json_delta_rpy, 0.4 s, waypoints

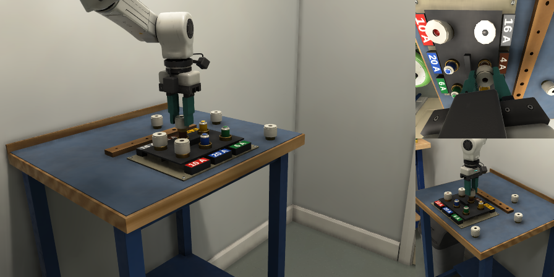R 606 -140 84, 0 0 -100, 93 -36 0, 34. Base. Camera 334 826 373, 20 -93 -32, -98 -20 -3

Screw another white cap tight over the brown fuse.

{"arm": {"position": {"x": 0.2, "y": -0.1, "z": -18.4}, "rotation": {"roll": 0.0, "pitch": 0.0, "yaw": -1.4}, "grip": 0.26}, "base": {"forward": 0.1, "left": 0.2, "turn_left": 0.0}}
